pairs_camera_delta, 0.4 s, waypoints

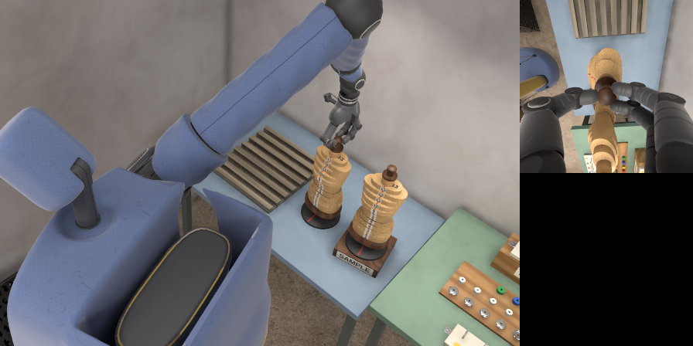R 256 -102 1854, -6 68 73, 77 -44 47, 16, tips 0 -23 158, 15 17 160, -15 16 160. Base. Camera 1645, 7 -68 -73

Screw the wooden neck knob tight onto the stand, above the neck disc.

position x=+3 y=+2 z=-1 rotation rx=+0.9 ry=-8.7 rz=-9.1 grip=+7 thumb thumb_x=+0 thumb_y=-5 thumb_z=+0 index index_x=+0 index_y=+4 index_z=+0 middle middle_x=+0 middle_y=+4 middle_z=+0
